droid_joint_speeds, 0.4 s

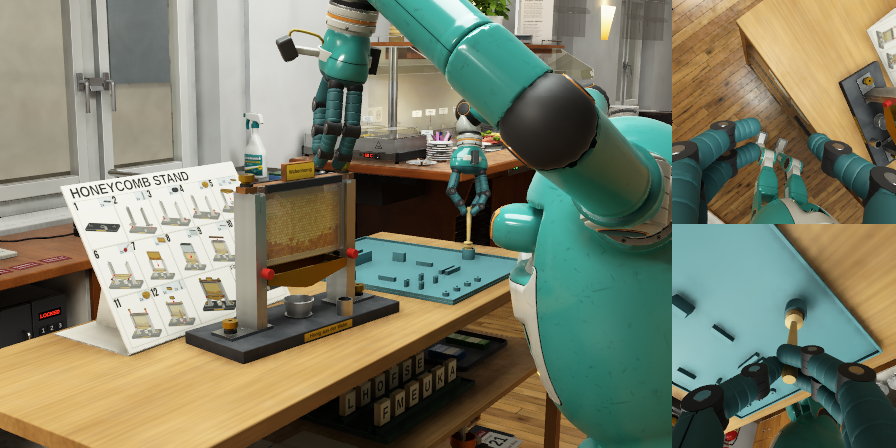R joints 108 131 -111 81 -59 93 -51, 200 -643 124, 2 33 -94, -95 -29 -12, 0, tips 0 -8 144, 12 3 145, -12 11 147. L joints 106 89 -49 97 -67 109 -26, 424 324 365, 21 -14 -97, 34 -92 21, 38, tips 0 28 145, 12 -27 146, -12 -27 147. Torso joints 468. Base. Camera 303 1374 480, 10 -98 -19, -99 -10 0

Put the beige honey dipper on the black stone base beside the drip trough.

[-0.10, 0.22, 0.61, 0.47, 0.02, 0.31, 0.48, 1.00, 0.000, 0.000, 0.000, 0.000, 0.000, 0.000, 0.000, 0.000, 0.000, 0.00, 0.00, 0.00, 0.00, 0.00, 0.00, 0.00, 0.70, 0.000, 0.000, 0.000, 0.000, 0.000, 0.000, 0.000, 0.000, 0.000, 0.000, 0.000, 0.000, 0.000]
